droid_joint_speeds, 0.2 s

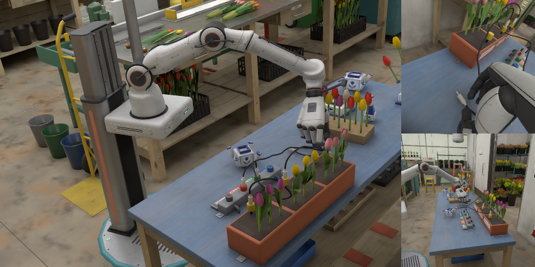R joints -15 59 59 -60 77 106, 818 68 29, 22 8 -97, 0 -100 -9, 11, tips 24 43 154, 25 90 156, 9 62 106, -14 57 94, -30 55 84. Torso joints 517. Base. Camera 1178 -1551 997, -43 77 -47, 89 44 -11

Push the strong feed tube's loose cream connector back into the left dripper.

[0.05, 0.31, -0.44, -0.05, 0.33, 0.09, 0.92, 0.000, 0.000, 0.000, 0.000, 0.000, 0.000, 0.000, 0.000, 0.000, 0.000, 0.000, 0.000, 0.000, 0.000, 0.000, 0.000, 0.000, 0.000, 0.00]
